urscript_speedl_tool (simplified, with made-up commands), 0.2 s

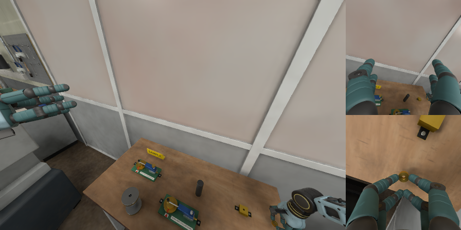R 490 695 205, 0 100 0, 6 0 100, 18, tips 19 -16 131, 19 18 131, -19 6 130, -19 -6 130. L -279 117 270, 62 7 78, 73 -40 -55, 112, tips 19 66 131, 19 -66 131, -19 -66 131, -19 66 131. Base. Camera 737, 0 50 86, 100 0 0

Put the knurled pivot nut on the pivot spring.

right: speedl(in_tool([0.107, 0.004, -0.102, -0.14, -0.18, -0.86]), a=5)
right: rq_move(247)
right: set_thumb([0.000, 0.000, 0.000])
right: set_index([0.000, 0.000, 0.000])
right: set_middle([0.000, 0.000, 0.000])
right: set_ring([0.000, 0.000, 0.000])
left: speedl(in_tool([0.000, 0.001, 0.001, 0.00, 0.00, 0.00]), a=5)
left: rq_move(0)
left: set_thumb([0.000, 0.000, 0.000])
left: set_index([0.000, 0.000, 0.000])
left: set_middle([0.000, 0.000, 0.000])
left: set_ring([0.000, 0.000, 0.000])
set_base([0.000, 0.000, 0.00])
